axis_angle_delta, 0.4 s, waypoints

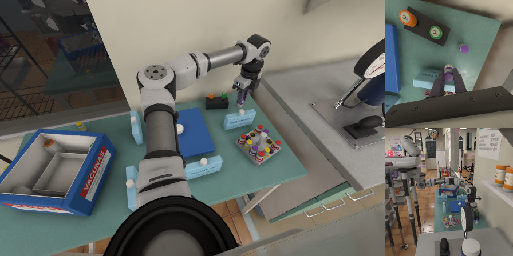R 712 -375 104, 0 -1 -100, 42 -91 0, 20. Base. Head -16 52. Camera 242 -20 598, 59 -17 -79, -27 -96 0

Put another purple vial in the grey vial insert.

position: -0.5 0.0 5.3; rotation: 0.06 0.09 0.99 1.0; gripper: 1.3
base: 0.0 0.0 0.0
